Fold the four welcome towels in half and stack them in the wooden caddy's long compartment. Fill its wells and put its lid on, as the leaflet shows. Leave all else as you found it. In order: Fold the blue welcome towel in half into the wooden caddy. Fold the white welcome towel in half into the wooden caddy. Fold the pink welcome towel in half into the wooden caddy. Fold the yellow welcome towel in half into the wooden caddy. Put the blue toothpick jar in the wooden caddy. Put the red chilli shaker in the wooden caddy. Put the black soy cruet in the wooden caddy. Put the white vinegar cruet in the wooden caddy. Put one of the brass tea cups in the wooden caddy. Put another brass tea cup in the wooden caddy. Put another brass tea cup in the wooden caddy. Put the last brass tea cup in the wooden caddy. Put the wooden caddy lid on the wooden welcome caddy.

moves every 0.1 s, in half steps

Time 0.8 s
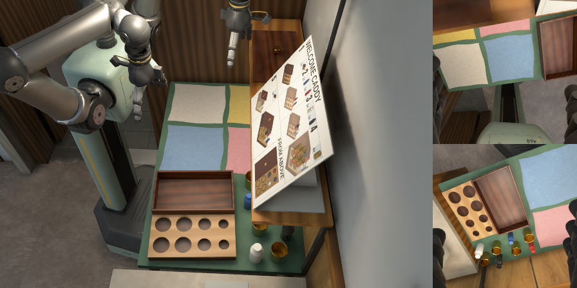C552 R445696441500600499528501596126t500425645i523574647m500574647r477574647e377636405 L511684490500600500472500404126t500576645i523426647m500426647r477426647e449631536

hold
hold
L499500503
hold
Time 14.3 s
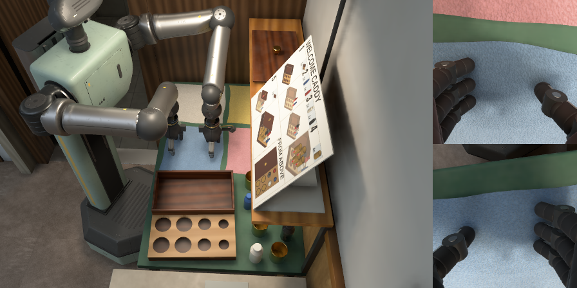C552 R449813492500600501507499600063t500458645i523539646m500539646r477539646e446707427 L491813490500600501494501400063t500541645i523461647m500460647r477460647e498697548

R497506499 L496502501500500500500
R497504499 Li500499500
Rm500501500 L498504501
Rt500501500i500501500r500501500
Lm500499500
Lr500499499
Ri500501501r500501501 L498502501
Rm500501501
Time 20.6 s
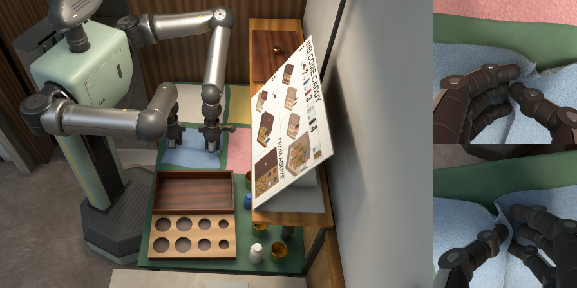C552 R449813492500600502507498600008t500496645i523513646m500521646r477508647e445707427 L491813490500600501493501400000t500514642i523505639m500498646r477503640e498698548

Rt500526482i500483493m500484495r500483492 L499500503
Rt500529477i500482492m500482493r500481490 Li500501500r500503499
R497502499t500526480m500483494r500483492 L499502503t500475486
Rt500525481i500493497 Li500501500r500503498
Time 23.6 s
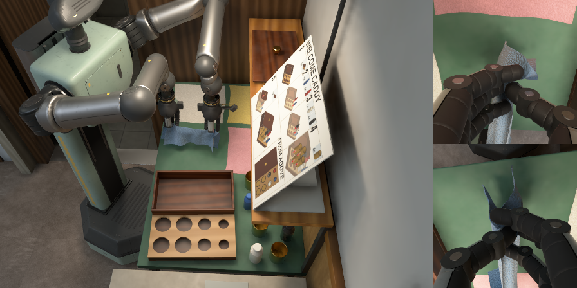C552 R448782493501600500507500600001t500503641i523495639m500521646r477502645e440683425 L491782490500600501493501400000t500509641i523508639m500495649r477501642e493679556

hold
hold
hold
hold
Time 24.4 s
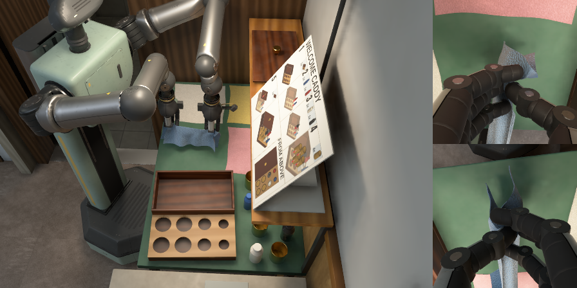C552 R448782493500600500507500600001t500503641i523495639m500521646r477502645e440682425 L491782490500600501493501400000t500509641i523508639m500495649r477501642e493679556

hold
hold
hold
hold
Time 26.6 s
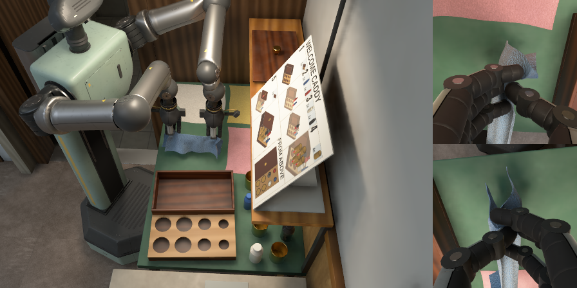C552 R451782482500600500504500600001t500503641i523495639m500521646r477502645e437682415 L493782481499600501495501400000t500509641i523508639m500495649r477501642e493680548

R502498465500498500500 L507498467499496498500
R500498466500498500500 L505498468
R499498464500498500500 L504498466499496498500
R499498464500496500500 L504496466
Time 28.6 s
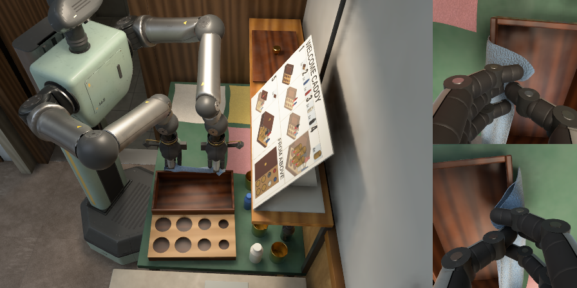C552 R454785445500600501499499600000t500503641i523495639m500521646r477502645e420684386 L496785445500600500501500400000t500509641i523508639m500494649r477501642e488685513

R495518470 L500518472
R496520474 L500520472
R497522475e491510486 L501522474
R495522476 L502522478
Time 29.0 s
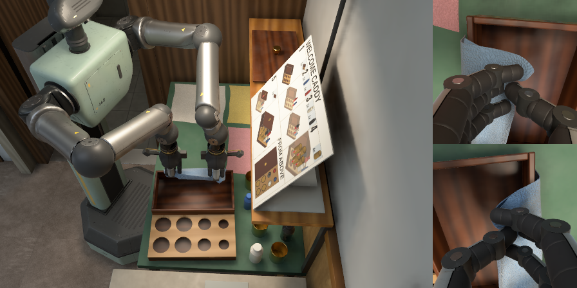C552 R454790439499600501499499600000t500503641i523495639m500521646r477502645e418686382 L496789439500600501501501400000t500509641i523508639m500494649r477501642e486689507

R496524478 L501524480
R496526478 L500526478
R496526478 L500526478
R497526480 L503526480
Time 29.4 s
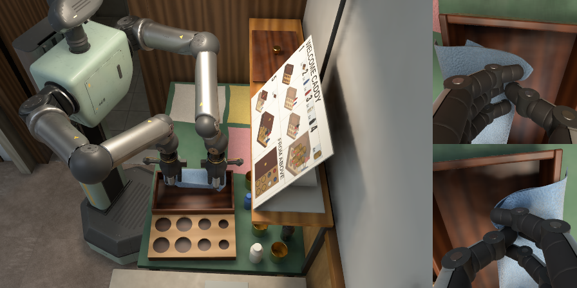C552 R454795434499600501499499600000t500503641i523495639m500521646r477502645e416690379 L496795434500600501501501400000t500509641i523508639m500494649r477502642e484694501

R497526480 L501526480
R497526480 L501526480
R497526480 L503524480
R496524478 L503524480
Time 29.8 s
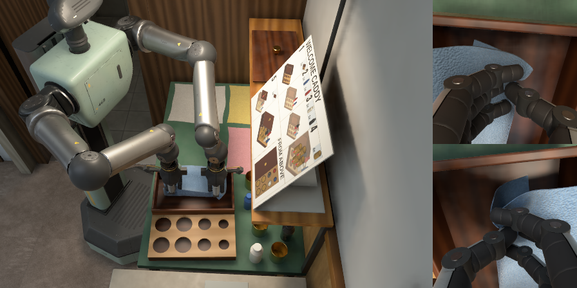C552 R454801429499600501499499600000t500503641i523495639m500521646r477502645e415694377 L496801429500600501501501400000t500509641i523508639m500494649r477502642e481698496

R495524476 L500524478
R496520478 L500520478
R496516482 L502514482
R495510487 L501510487
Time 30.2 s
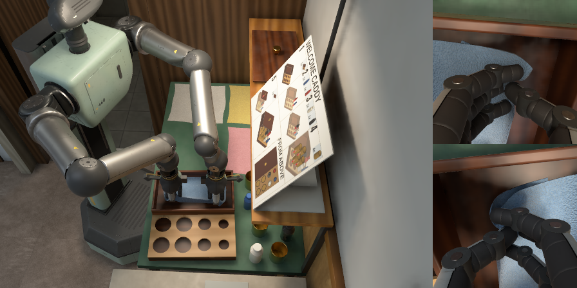C552 R454806424499600501499499600000t500504641i523495639m500521646r477502645e413697375 L496805424500600501501501400000t500509641i523508639m500494649r477502642e477703491

R496506491 L503506490
Re500500500
L503500501500498500500
hold
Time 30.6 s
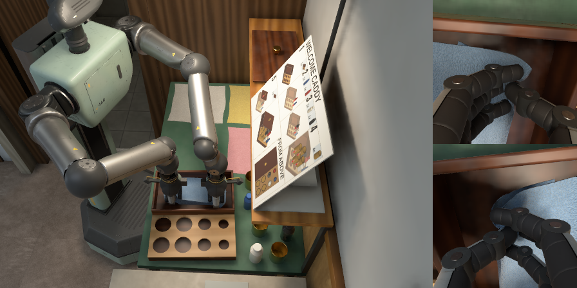C552 R454807423499600501499499600000t500503641i523495639m500521646r477502645e412697374 L496806423500600501501501400000t500509641i523508639m500494649r477502642e476704489

R496498501
hold
hold
R498494505t500521485i500501501m500481494 L502492506t500480488i500499501m500523488r500505497
R497486510t500516489i500503502m500484495r500490495 L502486510t500485492i500496502m500520490r500502499
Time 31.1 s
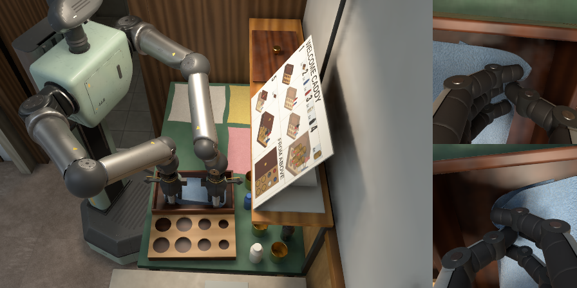C552 R454806423499600501499499600000t500503641i523496640m500521646r477502645e412697374 L496806423500600501501501400000t500509641i523508639m500494649r477501642e476704489

R499478513t500513492i500505503m500486496r500492496 L499478515t500489494i500495503m500518491r500501500
R500472517t500511494i500506503m500488497r500493497 L499472520t500491496i500494504m500517493r500500501
R500466522t500509494i500505502m500489497r500494497 L498468524t500493497i500495503m500516493r500499501
R500462523t500508496r500495498 L499464526t500494497i500496502m500515493
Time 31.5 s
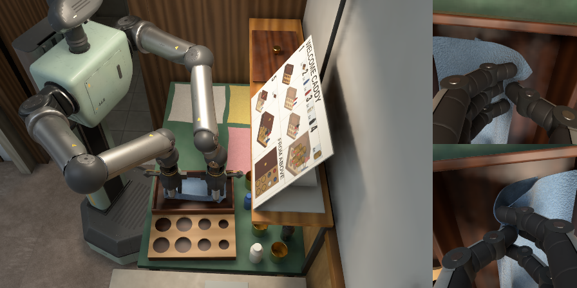C552 R454800426499600501499499600000t500503641i523501643m500521647r477502645e413694376 L496800427500600501502501400000t500510641i523502643m500494649r477500643e479700493

R503460525499500498500t500507496i500503501m500490497 L498462524500502500500t500494498m500514493r500499500
R500462523r500495498e505474513 L498462524t500495498
R500460523t500506497m500491498 L498460524i500499501m500513494
R500460523r500496498 L498460522r500499501
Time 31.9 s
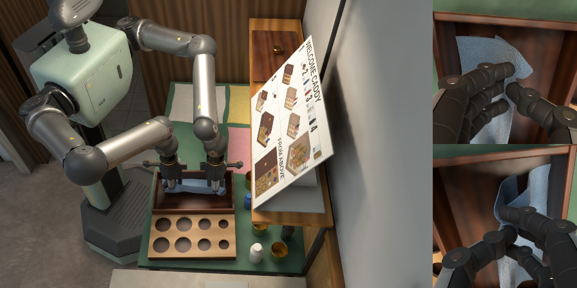C552 R454792431500600501499499600000t500503641i523503643m500521647r477502645e413688378 L495792431500600501501501400000t500510641i523500643m500494649r477499643e482693499

R500458522i500501501 L498458522t500496499
R500458522 L498456522i500499500e503468518
R498458522 L498458524e503470518
R497462525 L500462523e503474518
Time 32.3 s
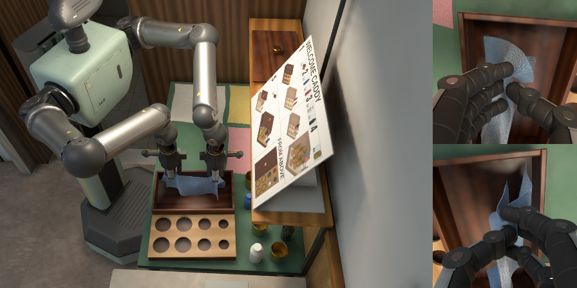C552 R454783435500600501499499600000t500503642i523504644m500520647r477501645e414683380 L495783436500600501501501400000t500510642i523499644m500494649r477498644e483686504

R499468526 L501468525
R498472529 L500474528
R499478532 L499478532
R499480537 L499480537
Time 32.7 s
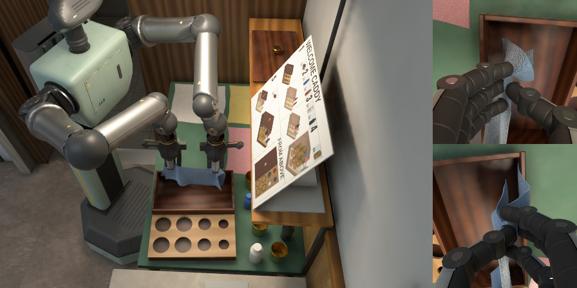C552 R454778441500600501500499600000t500503642i523504644m500520647r477501645e415679383 L495778442500600501501501400000t500510642i523499644m500494649r477498644e485682510

R498484541 L499482543
R498486546 L500486545
R498490546 L500490545
R497496544e522494530 L500496545
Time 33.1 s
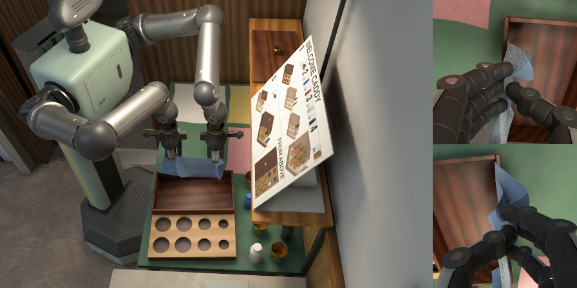C552 R454775451500600500500500600000t500503642i523504644m500520647r477501645e420678389 L495775451500600500501500400000t500510642i523499644m500494649r477498644e488679520

R497502544t500506497e524496529 L499500543
R497506544 L499504543
R497510544 L499510543
R498512541501500502500 L499514543
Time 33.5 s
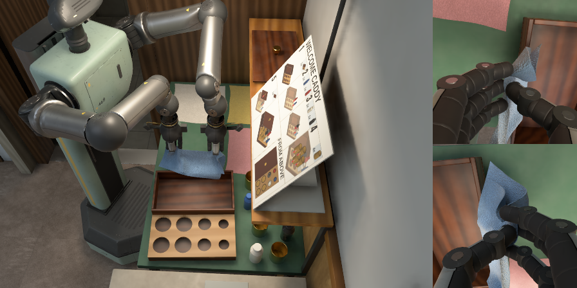C552 R454777460500600501499499600000t500503642i523504644m500521647r477501645e425678396 L495777461500600501501501400000t500510642i523499644m500494649r477498644e491679528

R498514539 L498516541
R499518537r500496499 L499516537
R498520529 L498518529
R497520520 L499520520
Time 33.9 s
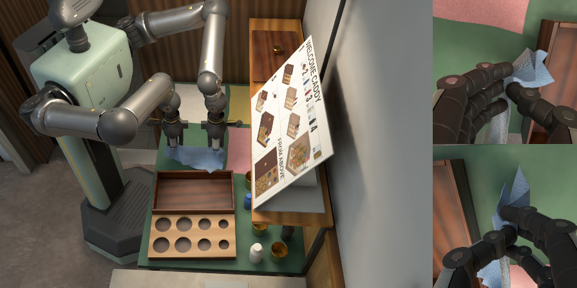C552 R454781467499600501499499600000t500503642i523504644m500521647r477501645e431681402 L495781468500600501501501400000t500510642i523499644m500494649r477498644e493681535

R497518514 L499518513
R497514510 L497514510
R497506503
L498500501
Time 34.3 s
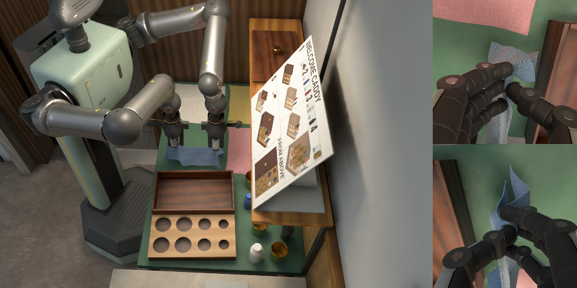C552 R454784469500600501499499600000t500503642i523504644m500521647r477501646e433683404 L495784470500600501501501400000t500510642i523499644m500494649r477498644e494682537

hold
hold
hold
hold
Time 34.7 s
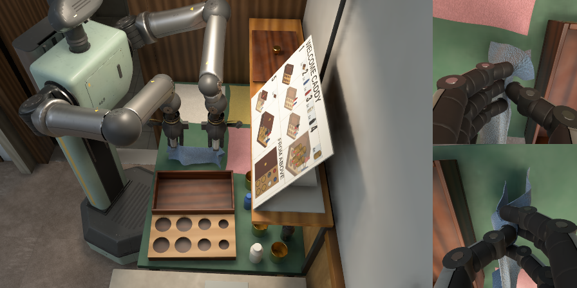C552 R454784469500600501499499600000t500503642i523504644m500521647r477501646e433683404 L495784469500600501501501400000t500510642i523499644m500494649r477498644e494682537

L498498501499500498500
hold
hold
hold
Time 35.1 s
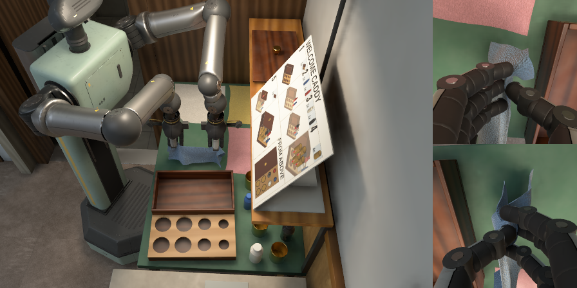C552 R454784469500600501499499600000t500503642i523504644m500521647r477501646e433683404 L495784470500600500501500400000t500510642i523499644m500494649r477498644e494682537

hold
hold
hold
hold
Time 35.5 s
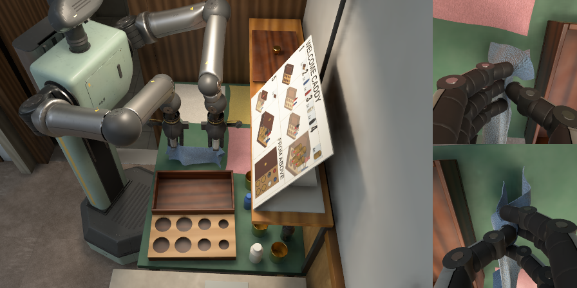C552 R454784469500600501499499600000t500503642i523504644m500521647r477501646e433683404 L495784469500600500501500400000t500510642i523499644m500494649r477498644e494682537

hold
hold
hold
hold
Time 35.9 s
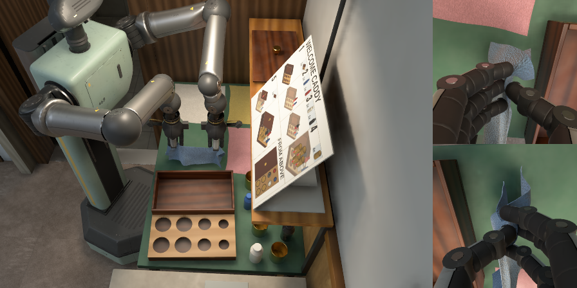C552 R454784469500600501499499600000t500503642i523504644m500521647r477501646e433683404 L495784469500600500501500400000t500510642i523499644m500494649r477498644e494682537

hold
hold
hold
hold
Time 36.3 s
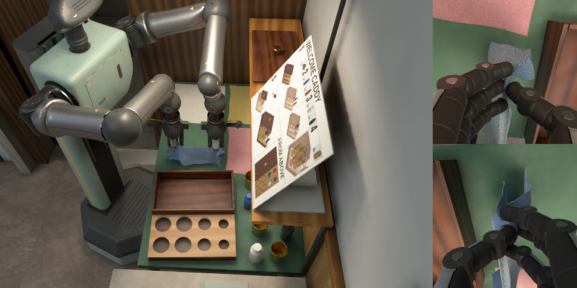C552 R454784469500600501499499600000t500503642i523504644m500521647r477501646e433683404 L495784469500600500501500400000t500510642i523499644m500494649r477498644e494682537

hold
hold
hold
hold
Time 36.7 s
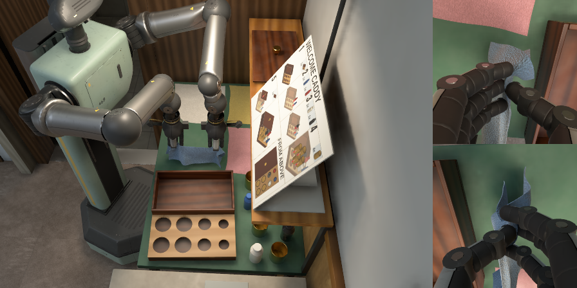C552 R454784469500600501499499600000t500503642i523504644m500521647r477501646e433683404 L495784469500600500501500400000t500510642i523499644m500494649r477498644e494682537

hold
hold
hold
hold
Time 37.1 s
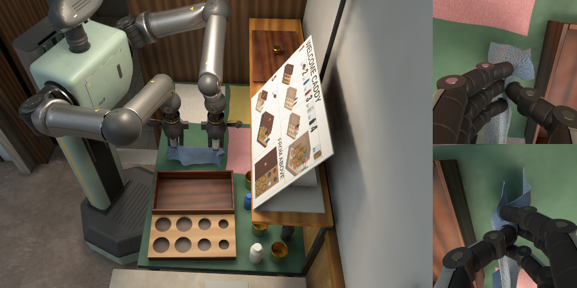C552 R454784469500600501499499600000t500503642i523504644m500521647r477501646e433683404 L495784469500600500501500400000t500510642i523499644m500494649r477498644e494682537

hold
R497502497 L499500496
R497504493 L497504493
R498506488 L498506488
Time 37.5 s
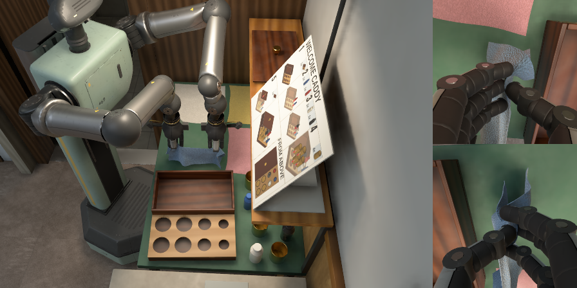C552 R454785468500600501499499600000t500503642i523504644m500521647r477501646e432683403 L495785468500600500501500400000t500510642i523499644m500494649r477498644e494683536

R499506485 L496506484
R497508482 L497508480
R496510478 L496510478
R498510477499500498500 L495510476
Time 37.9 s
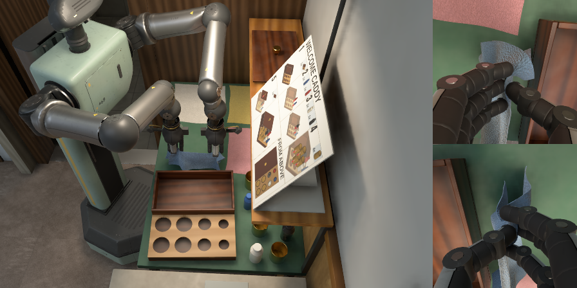C552 R454787464500600501499499600000t500503642i523504644m500520647r477501646e431684400 L495787464500600501501501400000t500510642i523499644m500494649r477498644e493684532

R498510477e490500485 L497510475
R498508477 L495510476
R498508477 L496508478
R498508477 L498508477
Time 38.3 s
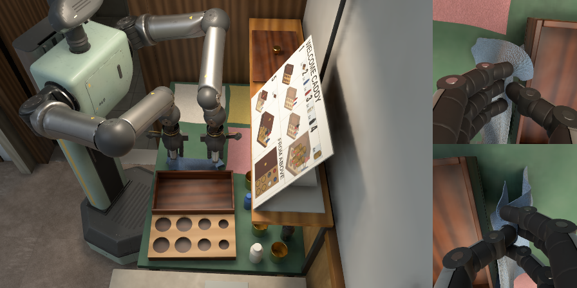C552 R454789458500600501499499600000t500503642i523504644m500520647r477501645e429685397 L495789459501600501501501400000t500510642i523499644m500494649r477498644e493686526

R498508477 L498508477
R498508477 L498508477
R497508475 L497506475
R499506475 L498506477
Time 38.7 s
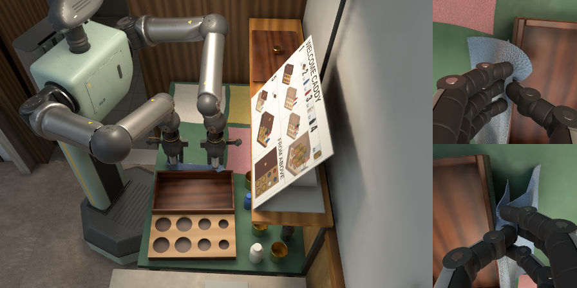C552 R454791453500600501499499600000t500503642i523504644m500520647r477501645e427686393 L495791453501600501501501400000t500510642i523499644m500494649r477498644e492688521

R499506475 L498508477
R500506477 L498508477
R498506477 L497506475
R497506475 L497504475
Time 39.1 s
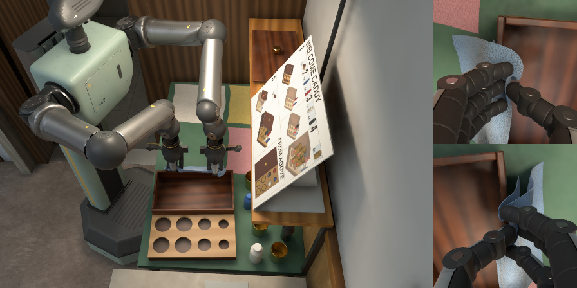C552 R454793448500600501499499600000t500503642i523504644m500520647r477501645e424687389 L495793448501600501501501400000t500510642i523499644m500494649r477498644e490690515

R497504475 L497504475
R499504475 L498504477
R500506477 L499506479
R499510479 L499510479
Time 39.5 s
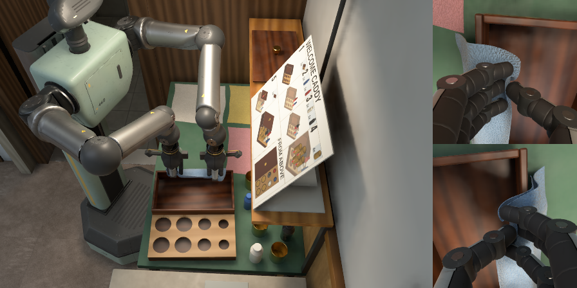C552 R455794442500600501499499600000t500503642i523504644m500520647r477501645e422688386 L495794442501600501501501400000t500510642i523499644m500494649r477498644e488692510

R497514482 L499514481
R498516484i500499500 L498516484
R499518485e497508493 L499518485
R499520485e497510493 L499518485
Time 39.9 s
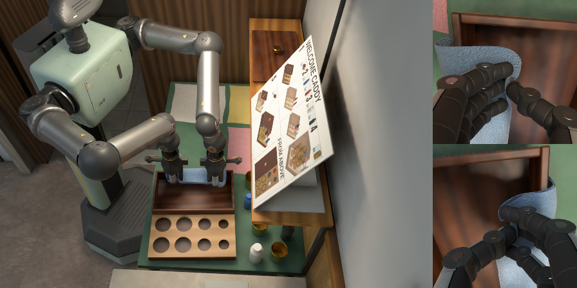C552 R454798438500600501499499600000t500503642i523504644m500520647r477501645e420690383 L495798439501600501501501400000t500510642i523499644m500494649r477498644e487695506

R499518485499500498500e494510489 L499518485
R498518484 L499520485
R499518485 L497518486
R500520487 L499518485
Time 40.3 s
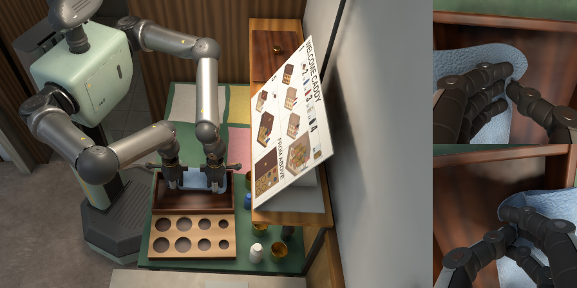C552 R455803435500600501499499600000t500503642i523503644m500520647r477500645e419693381 L495803435501600501501501400000t500510642i523499644m500494649r477498644e485698502

R499520485 L499518485
R500516483 L498516484
R499512481 L498512484
R499508479 L497510480
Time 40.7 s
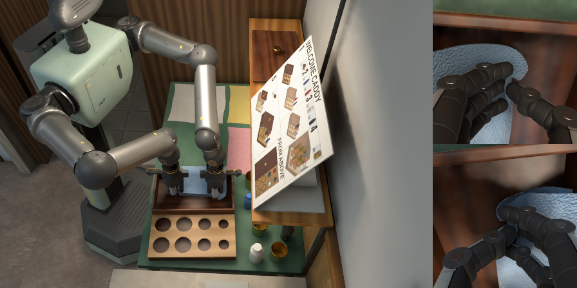C552 R455806430500600501499499600000t500503642i523503644m500520647r477500645e418695379 L495806431501600501501501400000t500510642i523499644m500494649r477498644e483702497

R498506477 L499506479
R498502477 L498502477
R500498477 L500500477
R500498478 L499498479
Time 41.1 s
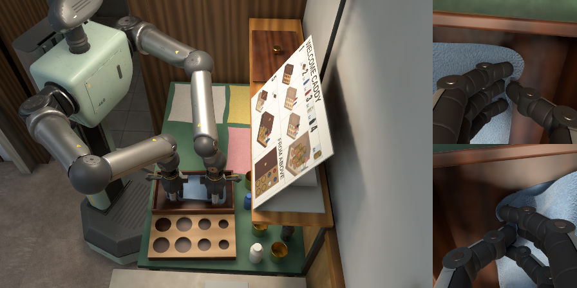C552 R455807425500600501499499600000t500503642i523503644m500520647r477500645e415696377 L495807425501600501501501400000t500510642i523499644m500494649r477498644e479704492

R499498481 L498498484
R500498487 L498498488
R500498494 L497498493
R499498498
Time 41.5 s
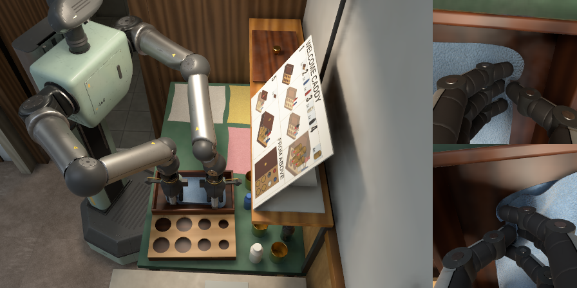C552 R455807422500600501499499600000t500503642i523503644m500520647r477500645e413696375 L495807422501600501501501400000t500510642i523499644m500494649r477498644e476705489

hold
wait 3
R500498504 L500500504
hold
L500498504
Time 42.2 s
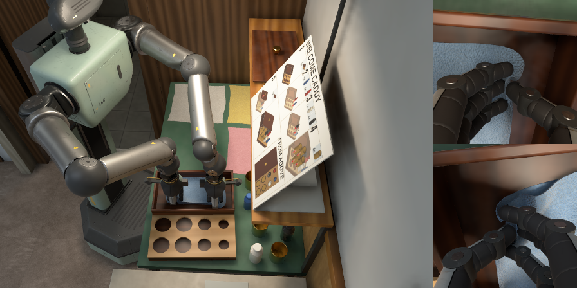C552 R455807422500600501499499600000t500503642i523503644m500520647r477500645e413696375 L495807422501600500501500400000t500510642i523499644m500494649r477498644e476705489

L500498504
hold
Lm500512494
R498498505t500498499i500505501m500494498r500503500 L500496504t500501500i500495501m500505496r500495501
R498496505t500484502i500513502m500499499r500514501 L498494505503498501500t500508502i500486503m500493498r500487502
R498494505t500474503i500518502m500502500r500519501 L498494507t500513503i500480503m500485498r500481502
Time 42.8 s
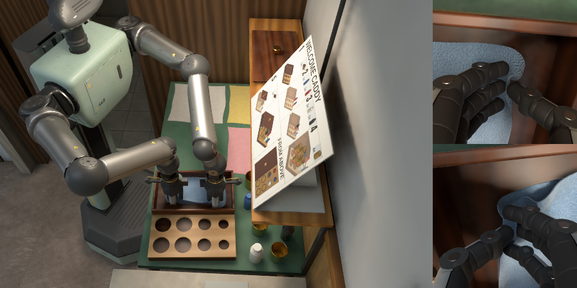C552 R455807423500600501499499600004t500497642i523510645m500519646r477506646e413696375 L495807423500600501501501400002t500513642i523492645m500493647r477491646e476705489

R500494504t500474503i500515502m500504500r500519501 L498494505t500514503i500483502m500482499
R500494504t500482502r500513501 L498494505t500510502m500487500r500490501
R500494504503500501500t500491500 L498494507t500505501i500495500
R500494504t500497500i500502500 L500494506r500498500
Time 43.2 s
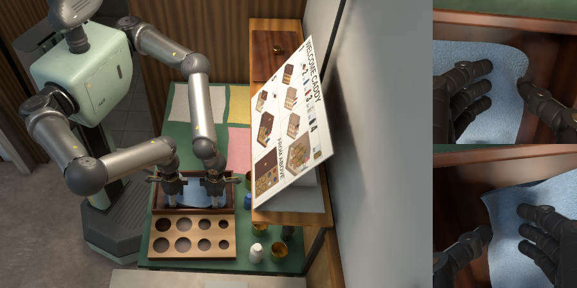C552 R455806423500600502499498600028t500476645i523521647m500523646r477522647e412695375 L495806424500600502501502400028t500524645i523478647m500478647r477478647e476704489

R500494504500500500500 L500494504
R500492504e504490505 L500494504
L500492506
R498494505
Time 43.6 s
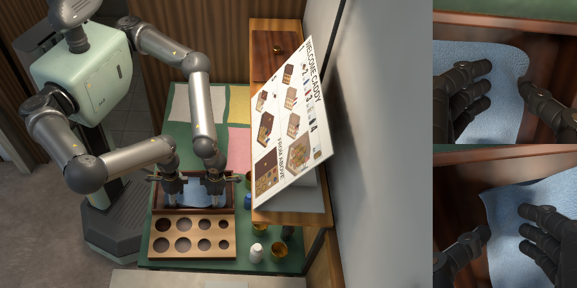C552 R455805423500600502499498600029t500476645i523522647m500523646r477522647e413694375 L495805424500600502501502400029t500524645i523478647m500477647r477478647e477704490

R498494505 L498494505
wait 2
L499498503
hold
R499498503
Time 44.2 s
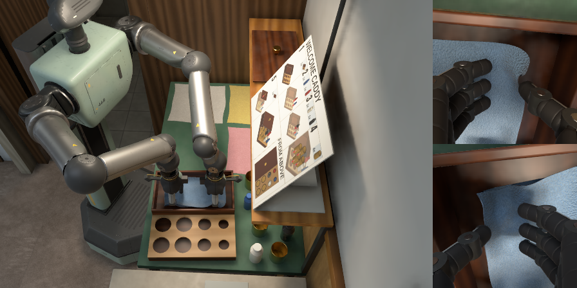C552 R455804424500600502499498600029t500476645i523522647m500523646r477522647e413694375 L495804424500600502501502400029t500524645i523478647m500477647r477478647e477703490

R500492500 L498492501
R499484498 L499484496499502503500
R499474496498500501500 L498474494
R499468496 L497468499
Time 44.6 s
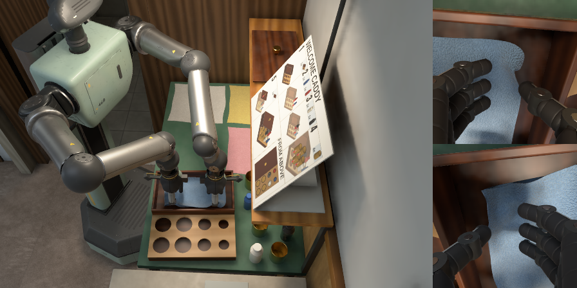C552 R455801423500600501499499600029t500476645i523522647m500523646r477522647e412692375 L495801423499600501500501400029t500524645i523478647m500477647r477478647e476702490

R499460498 L500460500
R499454503 L501454502
R500452504 L498452505
R498454507 L499452509
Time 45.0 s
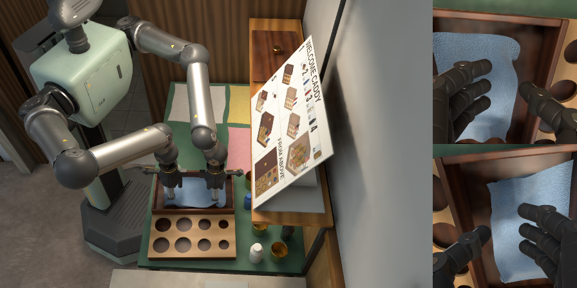C552 R455791423500600501499499600029t500476645i523522647m500523646r477522647e409687375 L495791423499600501501501400029t500524645i523478647m500477647r477478647e476696491

R498452511e495470508 L500454513
R499454515 L499454513
R498454518 L500454517
R497456520 L500456522
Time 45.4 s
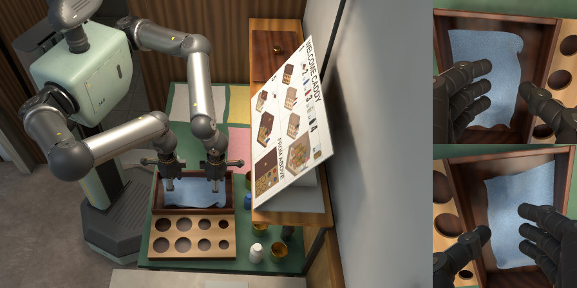C552 R455781425500600501499499600029t500476645i523522647m500523646r477522647e407680376 L495781425499600501501501400029t500524645i523478647m500477647r477478647e477689494

R499460520 L499460520
R499466520 L499466520
R499474515 L500474517
R500480511 L500482513
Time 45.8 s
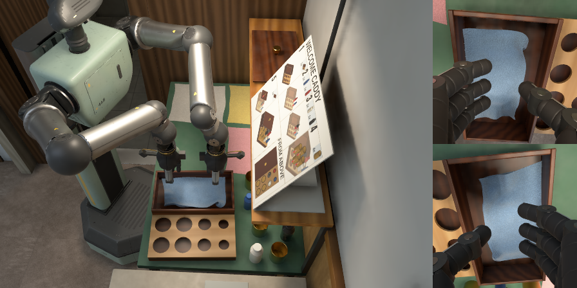C552 R455775428500600501499499600029t500476645i523522647m500523646r477522647e407677378 L495775429499600501501501400029t500524645i523478647m500477647r477478647e479684498

R499490509 L498490507
hold
hold
hold
R500498511502500499500t500496500i500504500m500503500r500504500
